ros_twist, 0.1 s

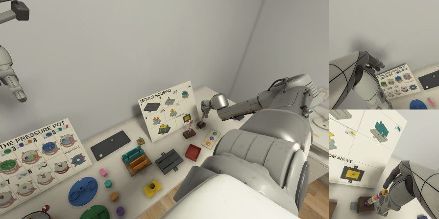R 348 -807 122, 2 -4 -100, 71 -70 4, 9, tips 17 33 122, 18 70 124, 7 47 80, -11 43 71. L 595 -82 604, 0 0 -100, -100 0 0, 104, tips 9 10 133, 25 -112 135, 6 -113 135, -11 -113 131. Base. Camera 107 -70 804, 47 -59 -66, -78 -62 0

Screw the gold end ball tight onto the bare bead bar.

right_twist: {linear: {x: -0.004, y: -0.002, z: 0.002}, angular: {x: 0.01, y: 0.00, z: 1.63}}
right_gripper: {position: 0.010}
right_thumb: {thumb_x: 0.000, thumb_y: 0.000, thumb_z: 0.000}
right_index: {index_x: 0.000, index_y: 0.000, index_z: 0.000}
right_middle: {middle_x: 0.000, middle_y: 0.000, middle_z: 0.000}
right_ring: {ring_x: 0.000, ring_y: 0.000, ring_z: 0.000}
left_twist: {linear: {x: 0.000, y: 0.000, z: 0.000}, angular: {x: 0.00, y: 0.00, z: 0.00}}
left_gripper: {position: 0.104}
left_thumb: {thumb_x: 0.000, thumb_y: 0.000, thumb_z: 0.000}
left_index: {index_x: 0.000, index_y: 0.000, index_z: 0.000}
left_middle: {middle_x: 0.000, middle_y: 0.000, middle_z: 0.000}
left_ring: {ring_x: 0.000, ring_y: 0.000, ring_z: 0.000}
cmd_vel: {linear: {x: 0.000, y: 0.000}, angular: {z: 0.00}}
